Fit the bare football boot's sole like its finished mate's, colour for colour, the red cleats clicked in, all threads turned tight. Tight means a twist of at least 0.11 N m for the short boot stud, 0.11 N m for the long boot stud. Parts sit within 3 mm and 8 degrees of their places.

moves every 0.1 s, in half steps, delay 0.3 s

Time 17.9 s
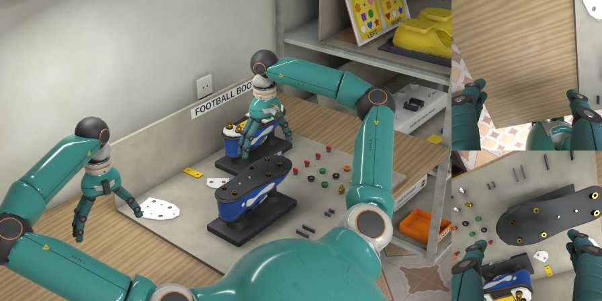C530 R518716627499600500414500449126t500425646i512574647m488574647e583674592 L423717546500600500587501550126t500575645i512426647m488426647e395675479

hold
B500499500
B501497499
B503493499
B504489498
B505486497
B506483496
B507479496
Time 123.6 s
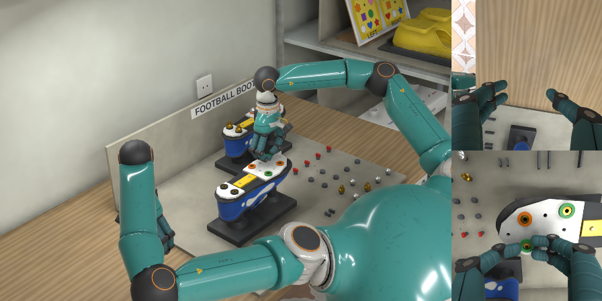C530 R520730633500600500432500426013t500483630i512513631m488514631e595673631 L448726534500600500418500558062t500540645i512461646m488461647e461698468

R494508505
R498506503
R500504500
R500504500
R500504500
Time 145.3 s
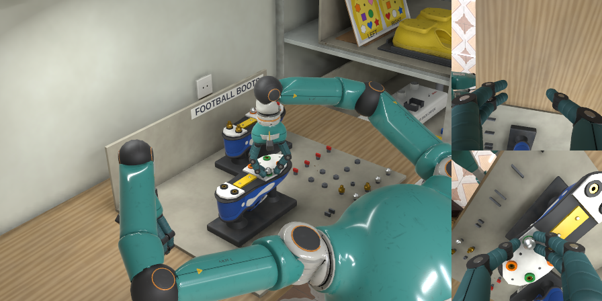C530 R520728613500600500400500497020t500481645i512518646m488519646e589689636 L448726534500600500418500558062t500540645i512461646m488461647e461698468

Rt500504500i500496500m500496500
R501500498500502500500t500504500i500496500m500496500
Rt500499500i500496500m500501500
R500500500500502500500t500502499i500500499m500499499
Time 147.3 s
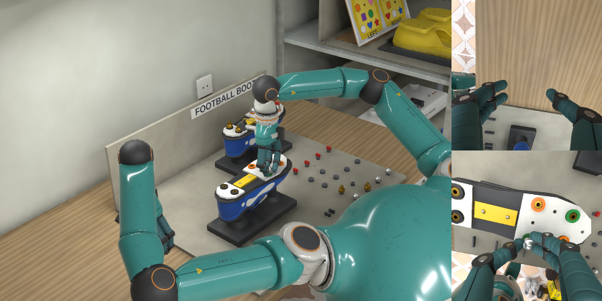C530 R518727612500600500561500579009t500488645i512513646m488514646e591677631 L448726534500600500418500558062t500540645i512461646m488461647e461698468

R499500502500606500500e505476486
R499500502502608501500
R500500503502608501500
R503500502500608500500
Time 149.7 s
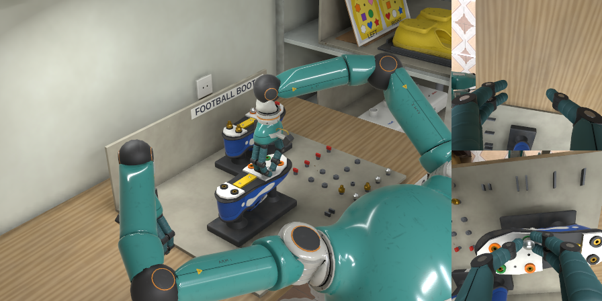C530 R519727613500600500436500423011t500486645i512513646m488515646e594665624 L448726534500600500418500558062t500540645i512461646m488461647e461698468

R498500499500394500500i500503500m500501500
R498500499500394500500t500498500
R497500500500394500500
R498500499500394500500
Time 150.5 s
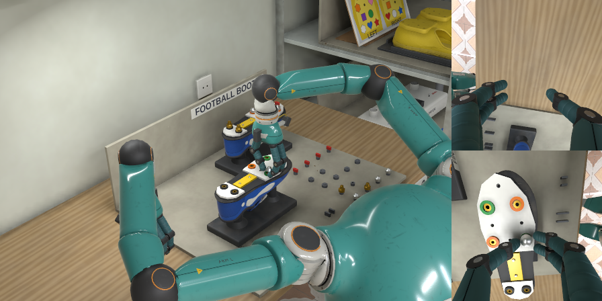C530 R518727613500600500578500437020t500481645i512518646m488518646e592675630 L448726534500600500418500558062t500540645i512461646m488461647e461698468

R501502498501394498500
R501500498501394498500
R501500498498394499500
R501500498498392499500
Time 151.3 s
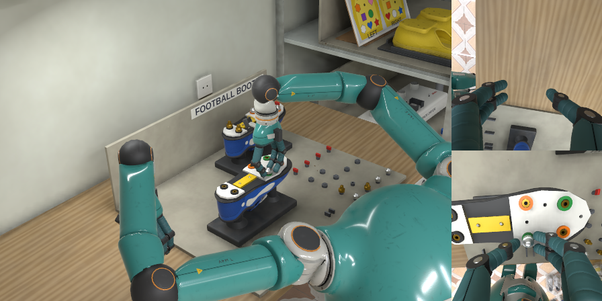C530 R518727612500600500553500585020t500481645i512518646m488518646e589685634 L448726534500600500418500558062t500540645i512461646m488461647e461698468

R503500500498394499500e503496500
R502500501500392500500
R502500501500394500500e502500501
R502502501500394500500e503494500
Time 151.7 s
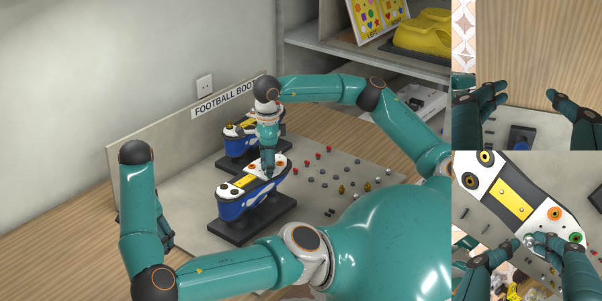C530 R519727612500600500477500597020t500481645i512518646m488518646e589685634 L448726534500600500418500558062t500540645i512461646m488461647e461698468

R502500501500394500500
R502500501498394499500
R500502503500398497500e494510501
R500504503500428500500
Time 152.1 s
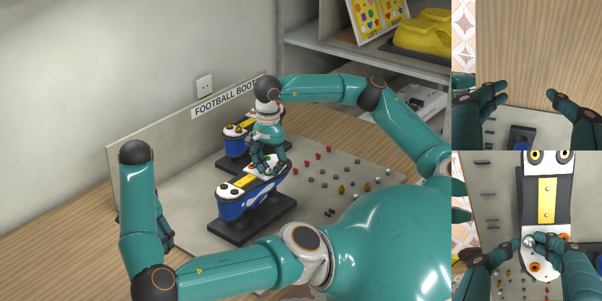C530 R519727612500600500414500551020t500481645i512518646m488518646e589686635 L448726534500600500418500558062t500540645i512461646m488461647e461698468

R500508500500462500500
R500506500500484500500
R500504500
Ri500500501
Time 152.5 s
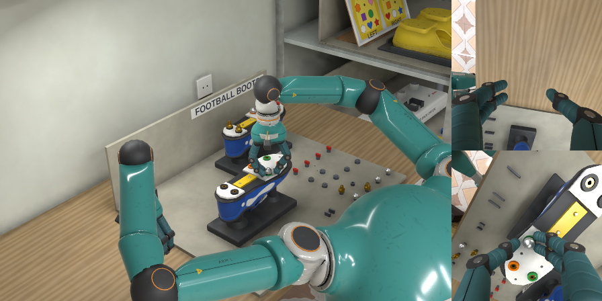C530 R520728613500600500400500499020t500481645i512518646m488518646e589688635 L448726534500600500418500558062t500540645i512461646m488461647e461698468

hold
Rt500499501m500501501
Ri500501501
Rt500503500i500497500m500497500
R500500500t500505500i500495500m500495500
R500496500t500505500
R500496500500502500500t500505500i500495500m500500499
Rt500505500i500495500m500501499
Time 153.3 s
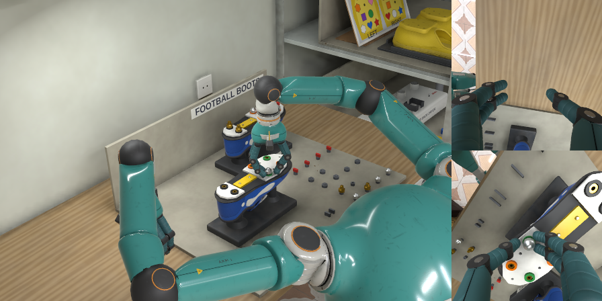C530 R520728613500600500400500497018t500482646i512517647m488517647e589688635 L448726534500600500418500558062t500540645i512461646m488461647e461698468

R502498501500502500500t500501500i500495500
Rt500502499i500499499m500497500
R500500500500502500500t500505497i500497498m500495499
R500500500500510500500t500507497i500496498m500494499
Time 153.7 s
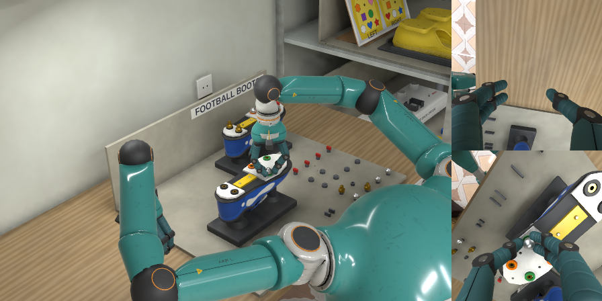C530 R520727613500600500400500498011t500487646i512512647m488518646e589688635 L448726534500600500418500558062t500540645i512461646m488461647e461698468

R500500500500546500500i500495498
R500498497500586500500
R500498497502604501500
R498500499502608501500t500506498i500495498m500493498e505478494
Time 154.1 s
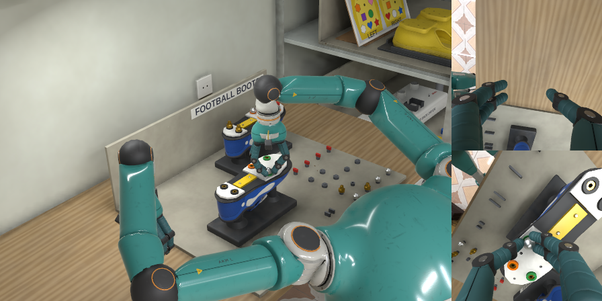C530 R520728613500600500401500512009t500488645i512511646m488516647e589688635 L448726534500600500418500558062t500540645i512461646m488461647e461698468

R498500499500608500500t500507497i500494498
R501498498500608500500t500508497m500492497
R501498498500608500500
R500500500500608500500i500493497e506478492
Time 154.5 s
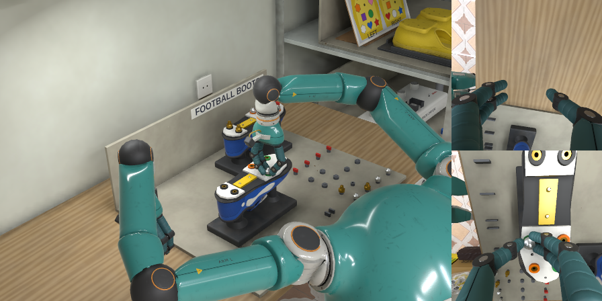C530 R519728612500600500439500579009t500488645i512511646m488516647e589684634 L448726534500600500418500558062t500540645i512461646m488461647e461698468

R501498498500608500500
R501498498500608500500
R501498498500608500500
R501498498500608500500
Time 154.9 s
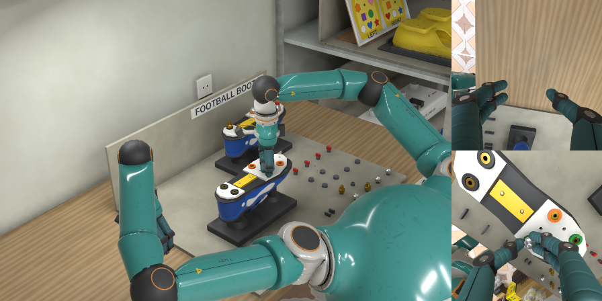C530 R518728612500600500506500600008t500488645i512511646m488516647e590681633 L448726534501600500418500558062t500540645i512461646m488461647e461698468

R502498497500608500500e505474486
R502498497500606500500
R502498497500606500500
R502498497500608500500
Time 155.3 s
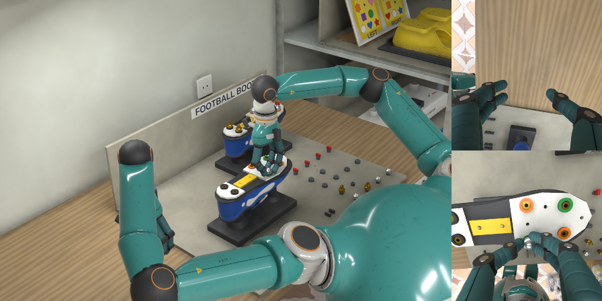C530 R518728613500600500583500556008t500488645i512511646m488516646e591676630 L448726534501600500418500558062t500540645i512461646m488461647e461698468

R504498495500608500500e507474485
R502498494500608500500i500495498
R502498494500606500500
R501498496499606502500
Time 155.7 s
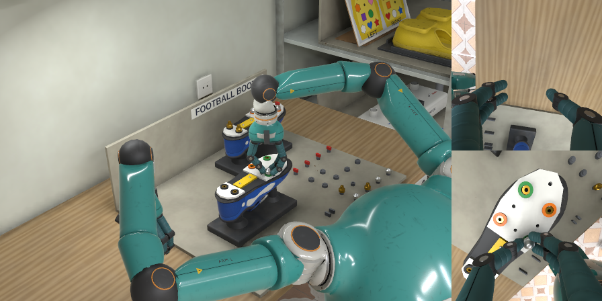C530 R518728614500600500598500479008t500487646i512511646m488515646e592671627 L448726535500600500418500558062t500540645i512461646m488461647e461698468

R501498496499608502500e502490494
R501498496500608500500e502500501
R501498496500608500500
R501498496500608500500e502502501
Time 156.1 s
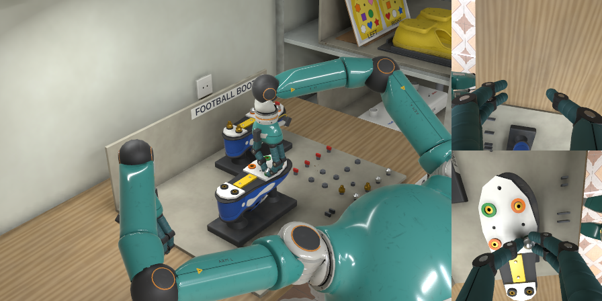C530 R519728614500600500553500415008t500487646i512511646m488515646e593667625 L448726534500600500418500558062t500540645i512461646m488461647e461698468

R501498496500608500500
R501498496499606502500e500502503
R499498494502606501500
R499498494500600500500
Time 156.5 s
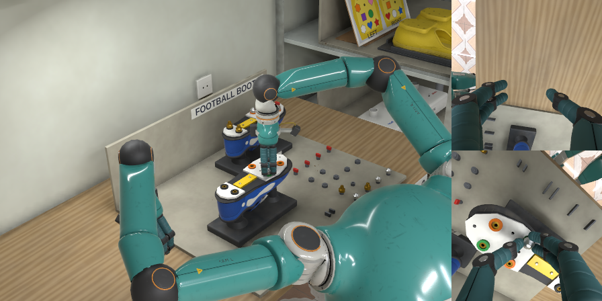C530 R519728614500600500475500403008t500487646i512511646m488515646e593667625 L448726534500600500418500558062t500540645i512461646m488461647e461698468

R498498496500564500500
hold
hold
Rt500509496i500496499
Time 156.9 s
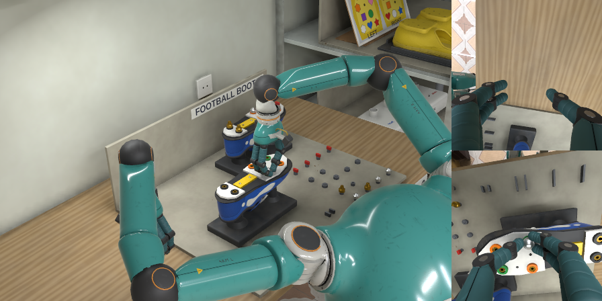C530 R520728613501600500422500437008t500487646i512510646m488515646e594665624 L448726534500600500418500558062t500540645i512461646m488461647e461698468

Rt500507497i500497499m500495498
Rt500502499i500499499m500498499
R498498499499492502500t500499500i500501500m500501500
R498498499499456502500t500498500i500502500m500502500
R497500500498418503500t500497500i500504500m500504500
R496502502496400502500t500497500i500505500m500505500
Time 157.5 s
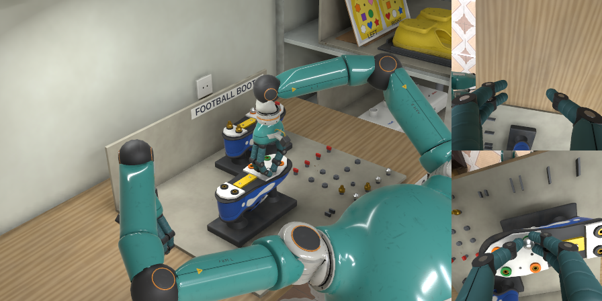C530 R519728613500600500421500439010t500486646i512511646m488515646e594665624 L448726534500600500418500558062t500540645i512461646m488461647e461698468

R496500502497398500500t500498499m500502500
R497500500497398500500m500499500
R497500500496398499500t500498499i500502500
R497500500497398498500t500499500i500502500m500499500
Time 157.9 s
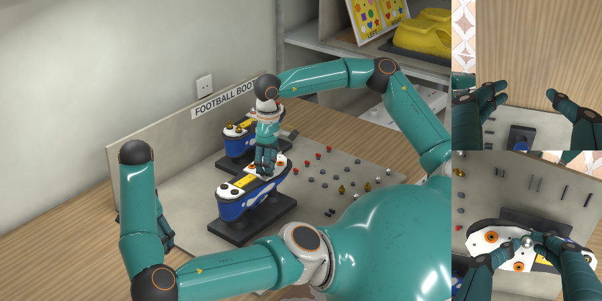C530 R519727613499600497477497403019t500482646i512515646m488519646e593670628 L448726534500600500418500558062t500540645i512461646m488461647e461698468

R498500499498398499500
R497500498500398500500
R498502496500396500500
R500500497500398500500
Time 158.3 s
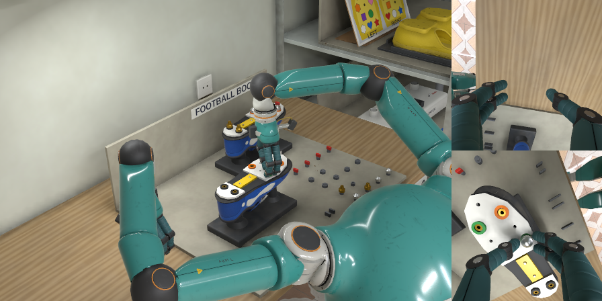C530 R518727613503600496550495414020t500480645i512518646m488518646e590676630 L448726534500600500418500558062t500540645i512461646m488461647e461698468

R501500498500398500500e493510502
R500500497500398500500
R500500497500398500500
R501502498498398499500
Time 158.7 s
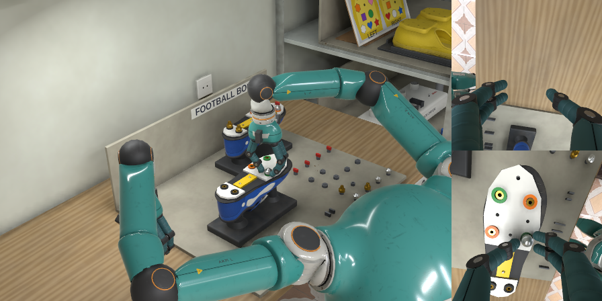C530 R518727613504600499596496473020t500480645i512518646m488518646e588680631 L448726534500600500418500558062t500540645i512461646m488461647e461698468

R502500497498398499500
R502500497500398500500
R503500500500396500500e506496502
R503500500500398500500e510488500
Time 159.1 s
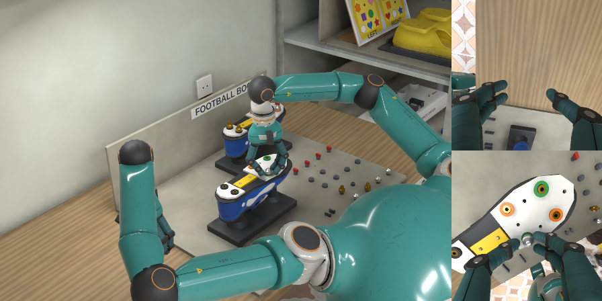C530 R518727612504600502588496547020t500480645i512518646m488518646e587683632 L448726534500600500418500558062t500540645i512461646m488461647e461698468

R503498500500398500500
R503500500500398500500
R503500502498398499500
R503500502498398499500e506512509
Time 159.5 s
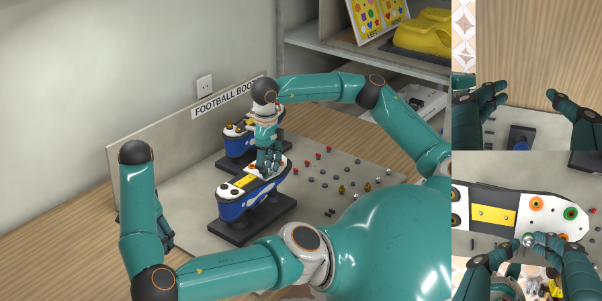C530 R519727612501600504530496595020t500480645i512518646m488518646e588683633 L448726534500600500418500558062t500540645i512461646m488461647e461698468

R502500501500398500500e512494504
R502500501500398500500
R502500501500402500500e505506506
R500502503500430500500
